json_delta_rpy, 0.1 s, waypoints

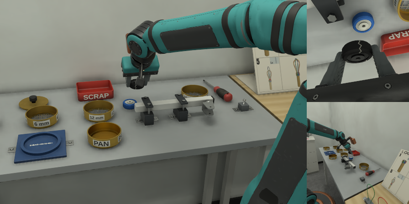R 497 291 101, 54 13 -83, -24 97 -1, 48. Camera -563 258 576, 89 -2 -46, -1 -100 2

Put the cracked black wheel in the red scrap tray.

{"arm": {"position": {"x": 58.6, "y": 101.9, "z": -18.3}, "rotation": {"roll": 0.3, "pitch": -0.3, "yaw": 0.2}, "grip": 0.35}}
